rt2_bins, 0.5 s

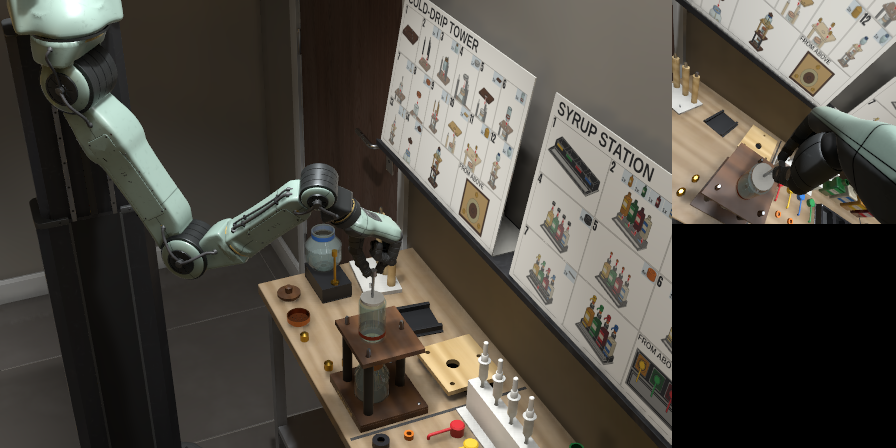R 366 495 353, 0 0 -100, -1 100 0, 1, tips 19 41 148, 22 69 150, 8 54 76, -13 52 67. Base. Camera 1899 -165 1520, -79 30 -54, 36 93 -1

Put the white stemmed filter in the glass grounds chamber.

0 128 127 105 128 128 128 255 128 128 128 128 128 128 128 128 128 128 128 128 128 128 128
